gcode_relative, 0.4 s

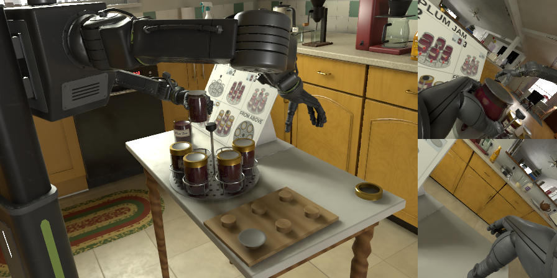R 500 -415 164, -1 1 -100, 92 -40 -1, 81, tips 13 -7 104, 18 86 105, 4 86 105, -11 86 103, -23 85 87. L 460 -67 176, -64 -75 -17, -76 64 0, 56, tips 13 -4 105, 17 -72 105, 3 -73 106, -10 -74 103, -24 -76 91. Base. Camera -354 -848 532, 68 62 -39, 65 -75 -7

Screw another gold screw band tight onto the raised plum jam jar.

T1 G91 G1 X13.5 Y-108.7 Z-46.5 A-0.1 B0.2 C-12.6 S80.6
T2 G91 G1 X0.5 Y0.1 Z0.3 A0.0 B0.0 C0.0 S40.8
T2 M100 (little) -0.6 -1.7 0.1
